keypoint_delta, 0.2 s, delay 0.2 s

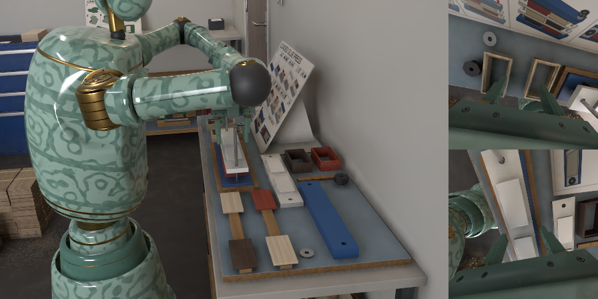R 2 470 1178, -1 100 0, 100 1 9, 66. L -24 496 1429, 0 100 -1, 10 -1 -100, 66. Base. Camera 572, -2 39 92, 100 5 0

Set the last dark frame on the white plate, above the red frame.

R575485495502500501502499501 L500500500 B500500500
